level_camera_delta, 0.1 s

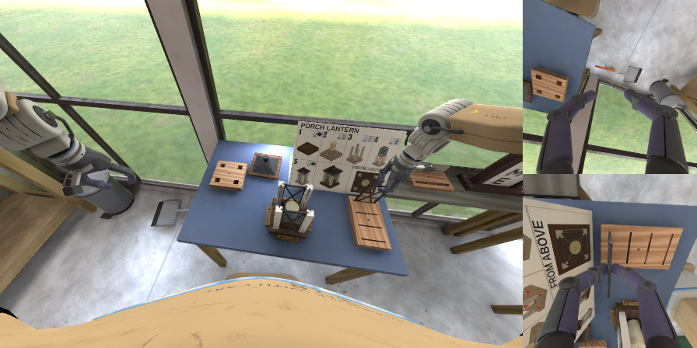R 449 553 354, 0 100 0, -14 0 -99, 1, tips 0 -10 146, 0 8 147. L -411 416 278, -5 99 16, -96 0 -29, 42, tips 0 30 146, 0 -29 147. Base. Camera 709, 0 80 60, 100 0 0

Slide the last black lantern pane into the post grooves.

R499500500500500500499t500511494i500482490 L500500500500500500500t500500500i500500500 B500500500
